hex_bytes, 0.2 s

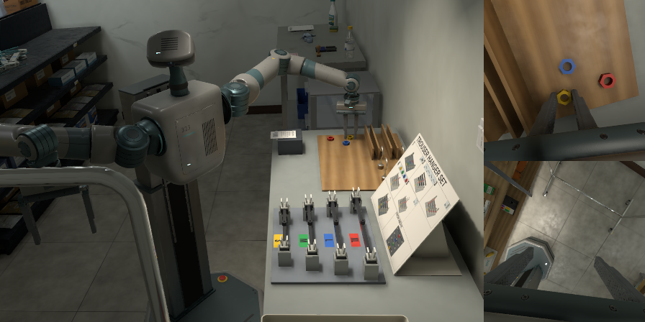R -508 690 979, 0 100 0, -97 0 -26, 128. L 433 952 1983, 0 100 0, -97 0 26, 31. Base. Camera 974, -4 47 88, 100 8 0

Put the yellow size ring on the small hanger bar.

8008008008008008000007FD7F971A800800800FFD800800800
